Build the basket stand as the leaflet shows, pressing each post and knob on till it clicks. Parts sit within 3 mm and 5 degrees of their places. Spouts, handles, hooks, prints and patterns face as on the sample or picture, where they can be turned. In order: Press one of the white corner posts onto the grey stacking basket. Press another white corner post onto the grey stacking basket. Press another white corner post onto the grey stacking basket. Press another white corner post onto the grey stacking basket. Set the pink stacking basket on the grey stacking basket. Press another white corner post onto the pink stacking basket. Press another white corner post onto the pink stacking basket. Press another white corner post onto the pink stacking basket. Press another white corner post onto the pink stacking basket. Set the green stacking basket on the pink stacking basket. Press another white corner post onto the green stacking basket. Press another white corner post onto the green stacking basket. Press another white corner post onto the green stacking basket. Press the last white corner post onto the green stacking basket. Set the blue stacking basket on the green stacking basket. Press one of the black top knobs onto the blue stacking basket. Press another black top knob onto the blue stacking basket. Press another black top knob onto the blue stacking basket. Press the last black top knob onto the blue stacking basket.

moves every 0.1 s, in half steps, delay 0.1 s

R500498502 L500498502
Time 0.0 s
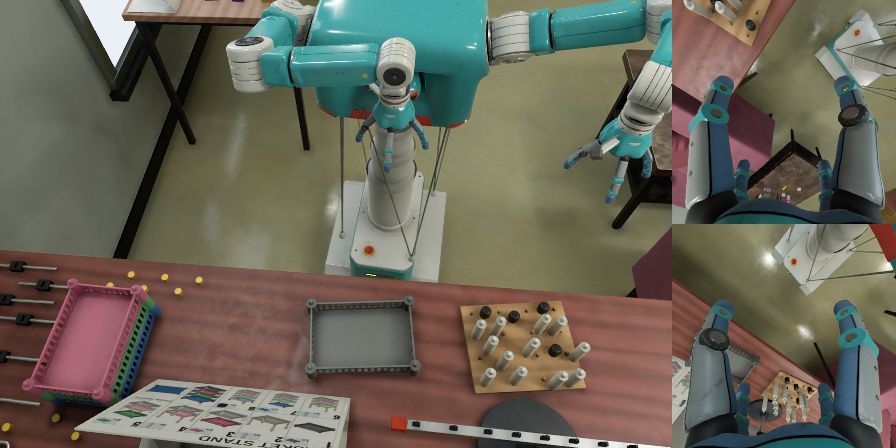C558 R519710442500600501598500480126t500427623i572500623m500572623r428500623e450668458 L624705413500600501402500519126t500573623i573500623m500427623r427500623e658664475

R500494502 L500494502
R500486502e501502496 L500486502e503500496
R502476502e503498494 L502476502e505494495
R502468502e503490494 L502468502e505482497
R500460502e503480496 L500458502e503474496
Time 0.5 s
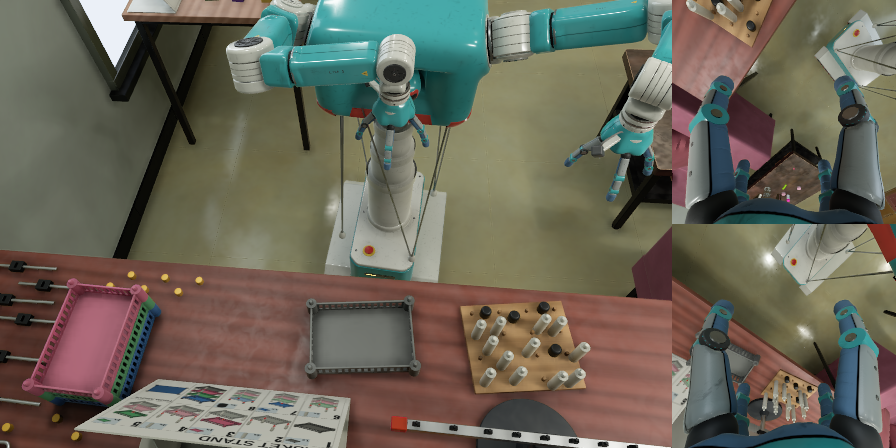C558 R519708442500600501598500480126t500427623i572500623m500572623r428500623e450668458 L624703413500600501402500519126t500573623i573500623m500427623r427500623e658664475

R500450502e504474499 L500450502e503470496
R500448502e504470499 L500450502e501468496
R502452502e504470499 L500452502e501466496
R500456502e502468500 L500454502e502464498
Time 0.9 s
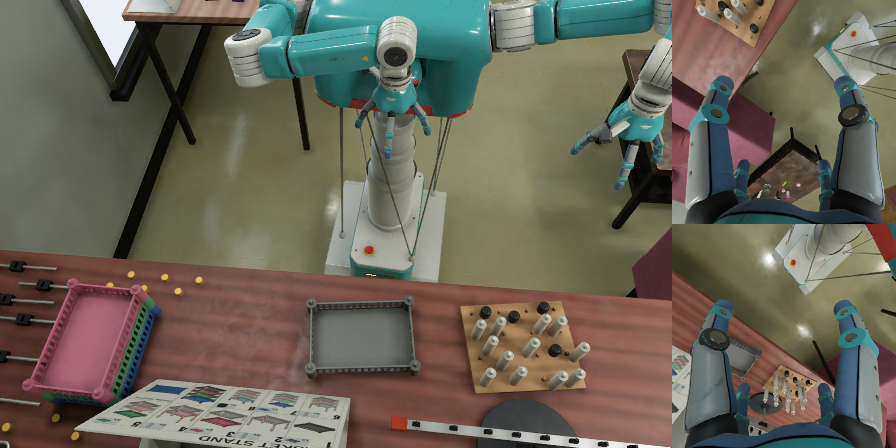C558 R519698442500600501598500480126t500427623i572500623m500572623r428500623e451663457 L624693413500600500402500519126t500573623i573500623m500427623r427500623e659657474

R500456502e502466500 L502456502e502462498
R500454502e502464500 L502454502e500462498
R502456502e502466500 L500456500e500464498
R502458502e502468500 L500458500e500466498
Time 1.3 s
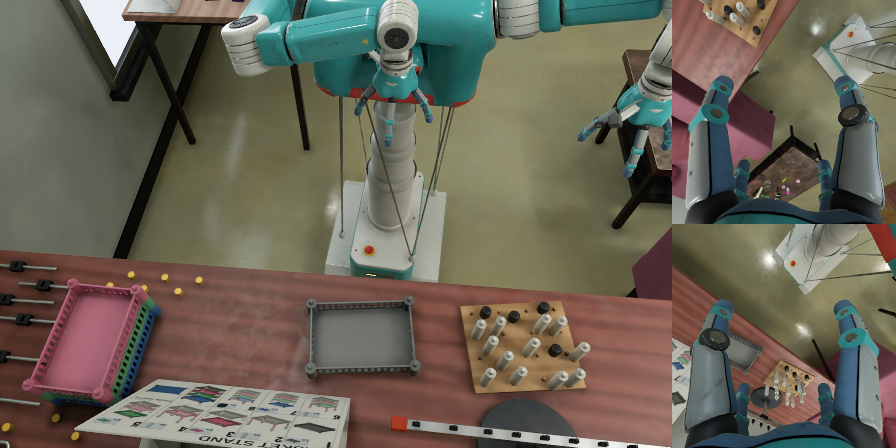C558 R519689442500600501598500480126t500427623i572500623m500572623r428500623e451655457 L624684413500600501402500519126t500573623i573500623m500427623r427500623e659649473

R500460500e502470498 L500460502e502466498
R500458500e500468498 L500458502e502464498
R500454502e502464500 L500454502e502462498
R500454502e502462500 L500454502e500462498
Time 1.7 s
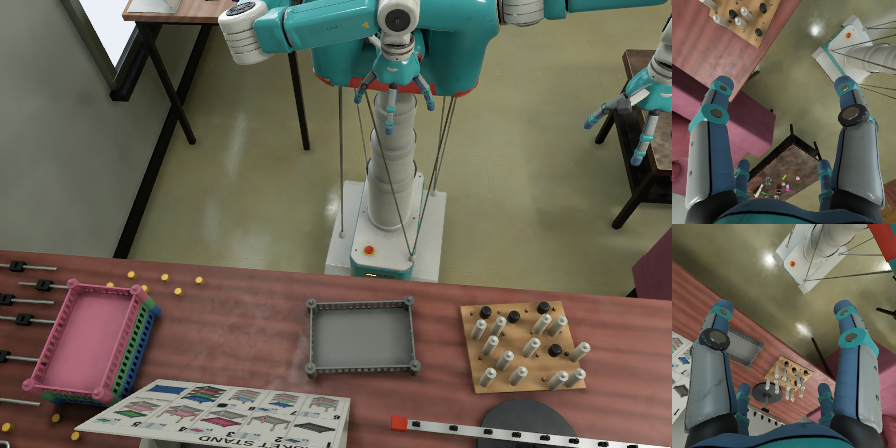C558 R519681442500600501598500481126t500427623i572500623m500572623r428500623e452648457 L624676413500600500402500519126t500573623i573500623m500427623r427500623e659642473

R500458502e502466500 L500458502e500464498
R502462502e502468498 L500460502e502466498
R502458502e502466498 L500456502e502466498
R500452502e502464498 L500452500e501464496
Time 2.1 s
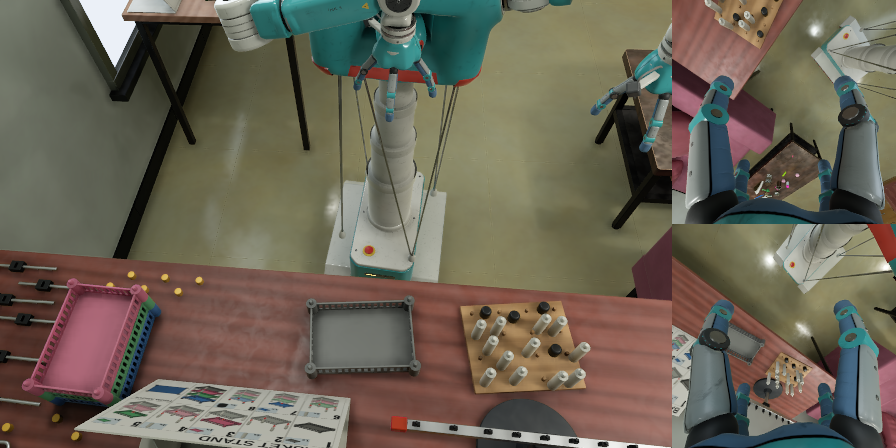C558 R519671442500600501598500481126t500427623i572500623m500572623r428500623e452640457 L624666413500600501402500519126t500573623i573500623m500427623r427500623e659634472

R500452502e502464498 L502454502e500464498
R500458502e502466498 L502458502e502466498
R500456502e502466498 L500456502e502466498
R500456502e502466498 L500456502e501466496
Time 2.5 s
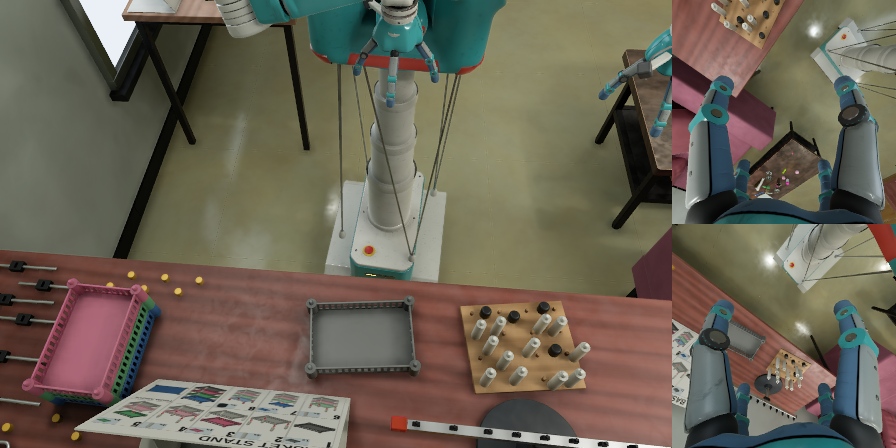C558 R519662442500600501598500481126t500427623i572500623m500572623r428500623e453633457 L624657413500600500402500519126t500573623i573500623m500427623r427500623e659626471

R500458502e502470498 L500458502e503470496
R502466502e503474496 L500466502e503472496
R502474502e501480496 L500476502e504476499
R500484502e501492496 L500484502e502490498
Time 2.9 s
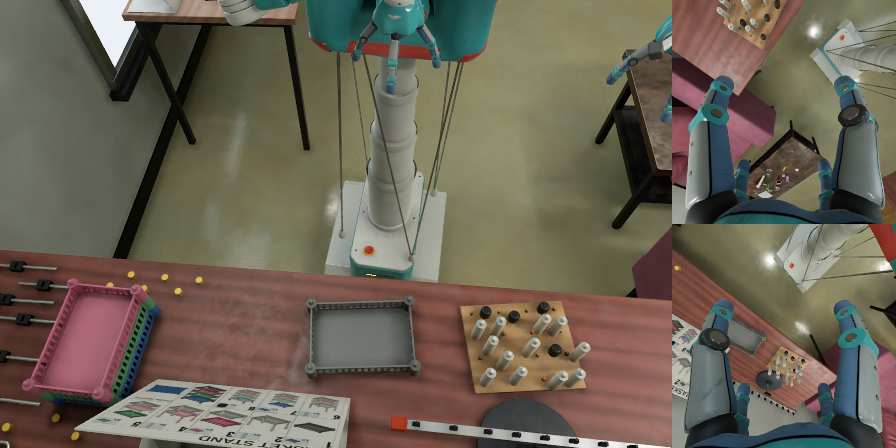C558 R519654442500600501598500481126t500427623i572500623m500572623r428500623e453626456 L624649413500600501402500519126t500573623i573500623m500427623r427500623e660619471

Le502504498
hold
L502496500
R502496502
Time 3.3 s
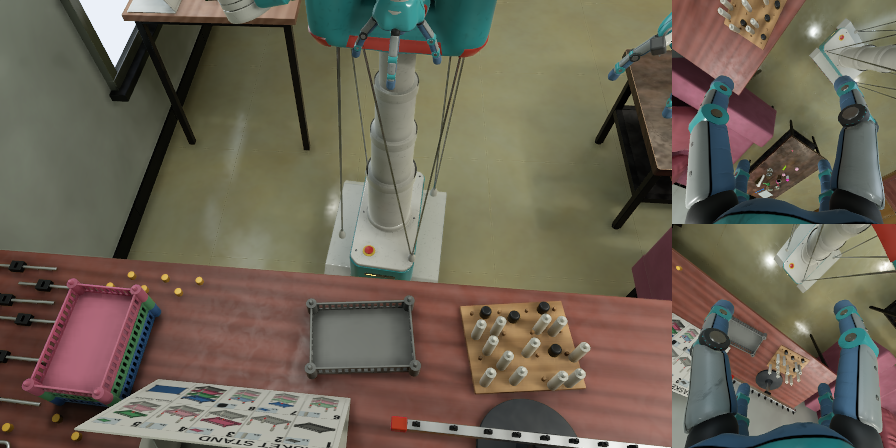C558 R519652442500600501598500481126t500427623i572500623m500572623r428500623e453625456 L624647413500600500402500519126t500573623i573500623m500427623r427500623e660618470

hold
E493503
E470512
E440524
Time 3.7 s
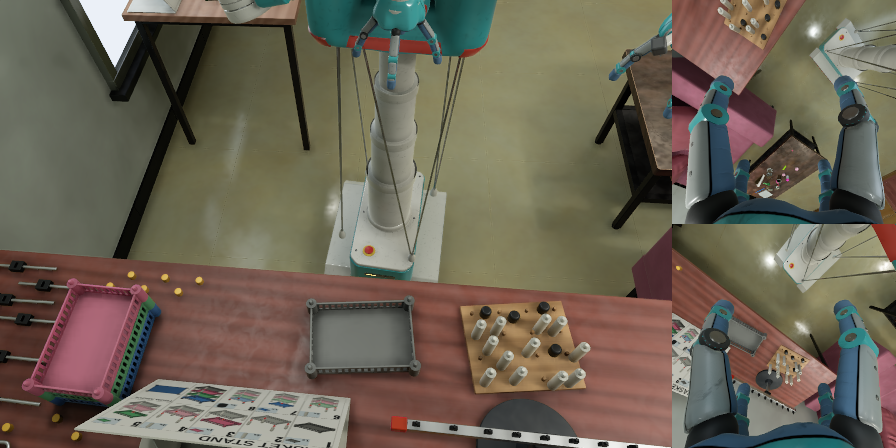C558 R519652442500600501598500481126t500427623i572500623m500572623r428500623e453625456 L624647413500600501402500519126t500573623i573500623m500427623r427500623e660618470

E415534
E408536
E423530
hold
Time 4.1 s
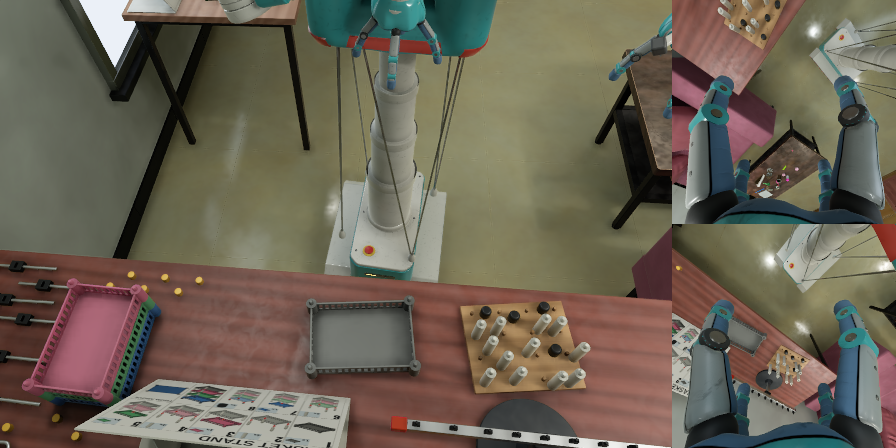C558 R519652442500600501598500481126t500427623i572500623m500572623r428500623e453625456 L624647413500600501402500519126t500573623i573500623m500427623r427500623e660618470

hold
hold
hold
hold
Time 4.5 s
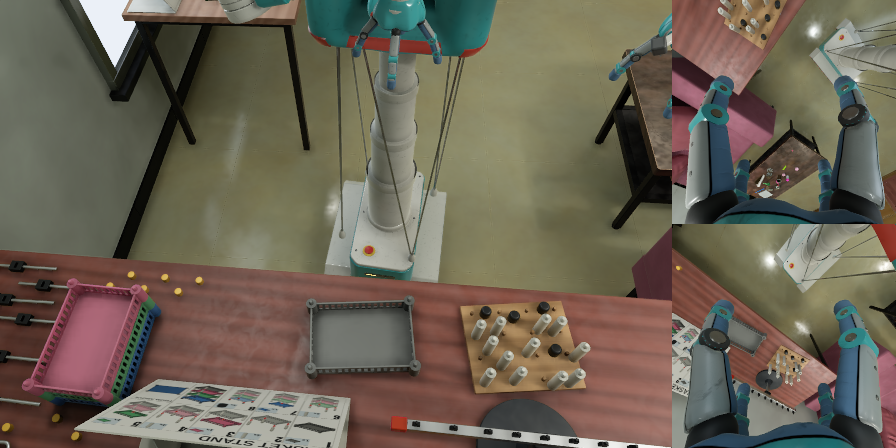C558 R519652442500600501598500481126t500427623i572500623m500572623r428500623e453625456 L624647413500600501402500519126t500573623i573500623m500427623r427500623e660618470

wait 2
B502500499
B509500495
B521500488
B533499480
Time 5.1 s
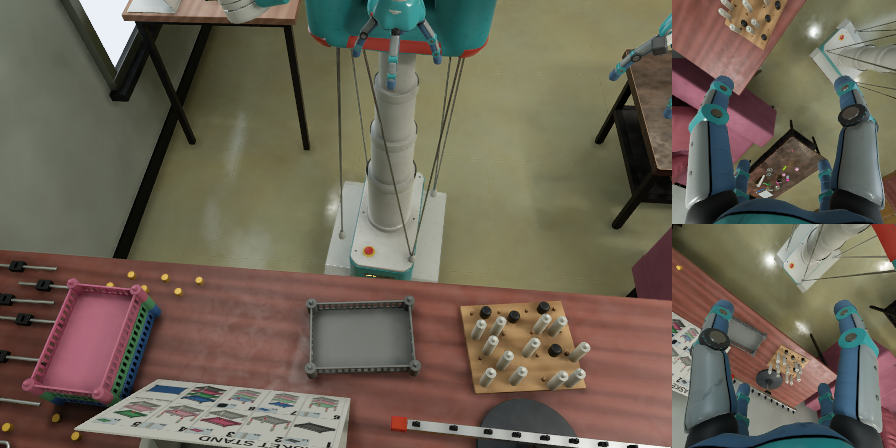C558 R519652441500600500598500480126t500427623i572500623m500572623r428500623e453625455 L624647412500600500402500519126t500573623i573500623m500427623r427500623e660618468

L494502487 B544499473
R495500491 B553499469
R499498498 L499498498 B559498465
B563497465
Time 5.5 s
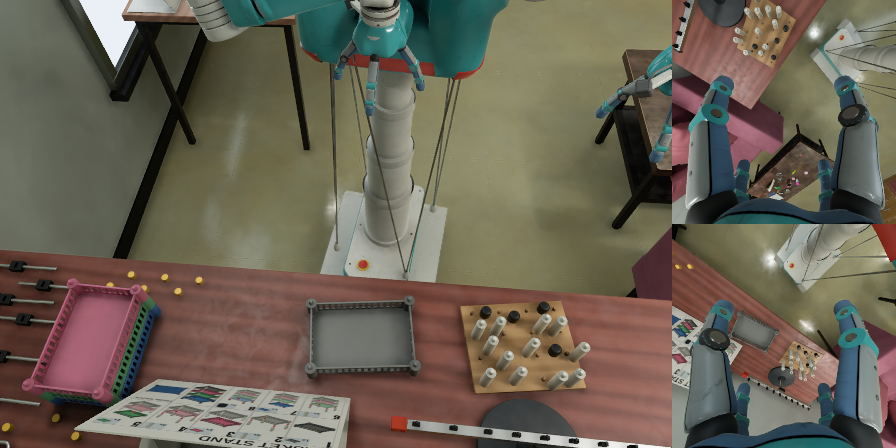C558 R510652427500600501597500475126t500427623i572500623m500572623r428500623e444625442 L613647391500600500403500524126t500573623i573500623m500427623r427500623e651618441

B564496468
B562496471
B558495477
B551495485
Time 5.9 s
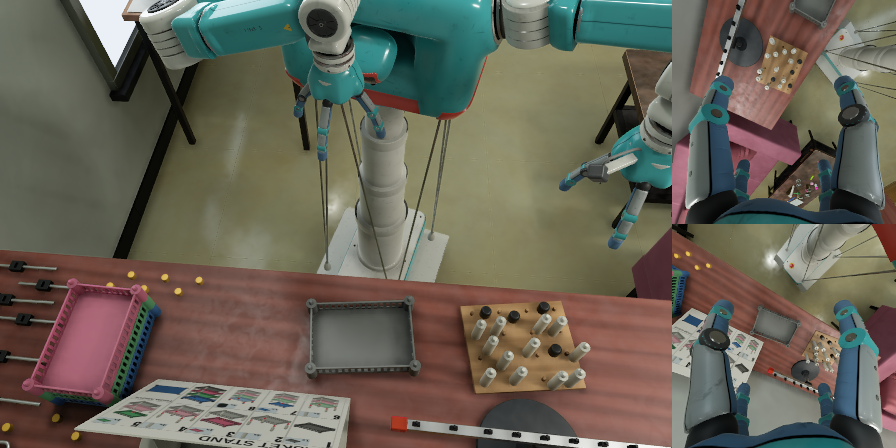C558 R493652403500600501593500464126t500427623i572500623m500572623r428500623e429625427 L591647355500600501407500536126t500573623i573500623m500427623r427500623e634618400

L504496507 B541494494
B530493504
B517493513
L506494510
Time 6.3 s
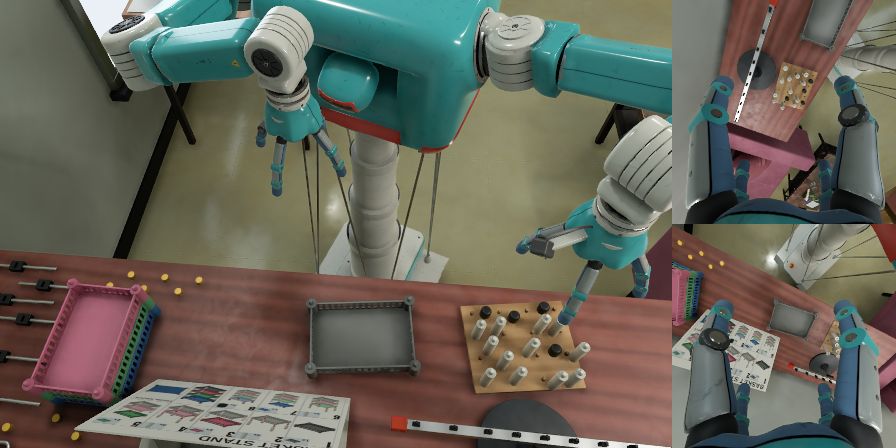C558 R477653385500600501589500455126t500427623i572500623m500572623r428500623e418625417 L570647328500600501411500545126t500573623i573500623m500427623r427500623e621618374

hold
hold
hold
hold
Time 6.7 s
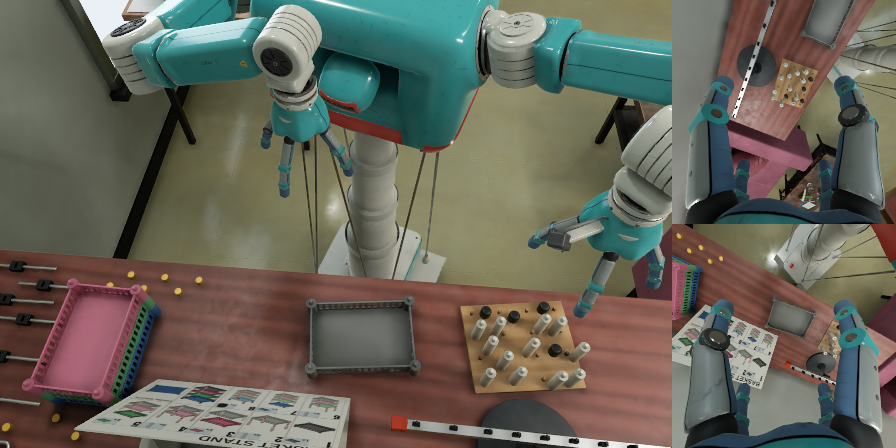C558 R480652385500600500591500458126t500427623i572500623m500572623r428500623e419625414 L575647331500600500409500542126t500573623i573500623m500427623r427500623e623618377

hold
hold
hold
hold
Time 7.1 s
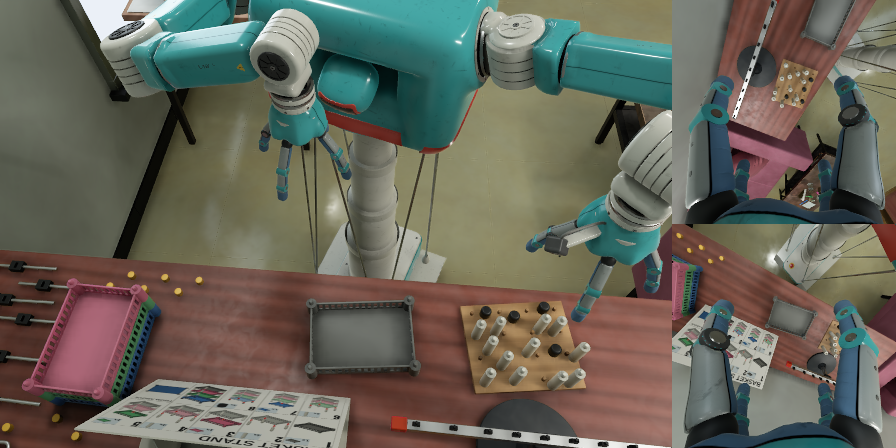C558 R479652384500600501591500458126t500427623i572500623m500572623r428500623e419625414 L574647330500600501409500542126t500573623i573500623m500427623r427500623e623618377

hold
B500500500 E507502
E528506
E561514
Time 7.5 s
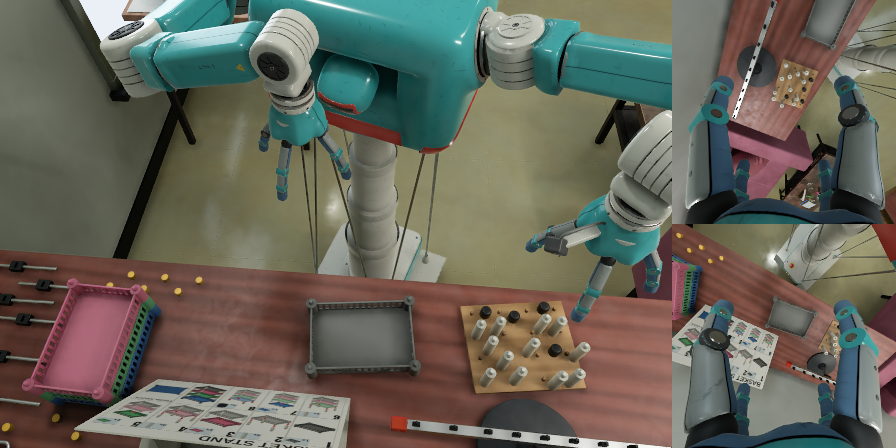C558 R479652384500600501591500458126t500427623i572500623m500572623r428500623e419625414 L574647330500600501409500542126t500573623i573500623m500427623r427500623e623618377

E594521
E616526
E622527
E611525
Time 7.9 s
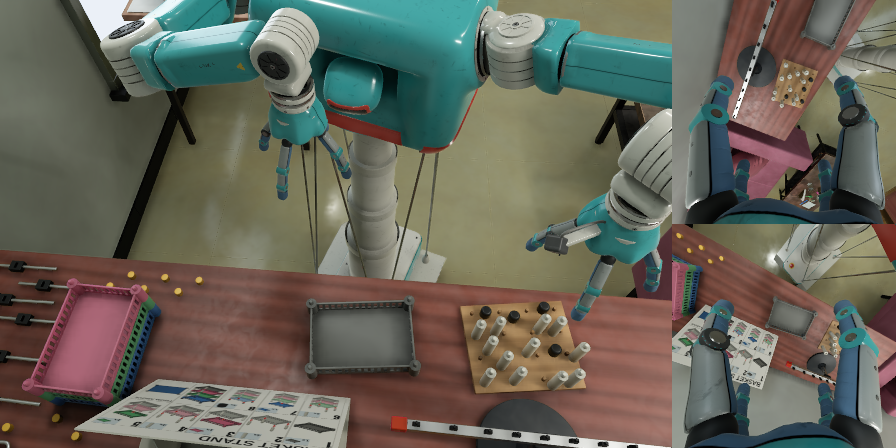C558 R479652384500600501591500458126t500427623i572500623m500572623r428500623e419625414 L574647330500600500409500542126t500573623i573500623m500427623r427500623e623618377

E583519
hold
hold
hold
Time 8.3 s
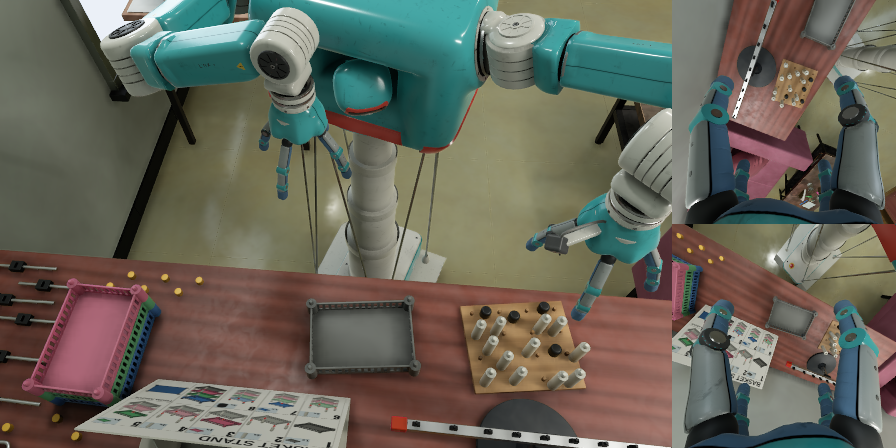C558 R479652384500600501591500458126t500427623i572500623m500572623r428500623e419625414 L574647330500600500409500542126t500573623i573500623m500427623r427500623e623618377

hold
hold
hold
hold
R469524499498504500500t500507500i494500500m500494500r506500500e464494514 L503530503500484500500t500493500i493500500m500507500r507500500
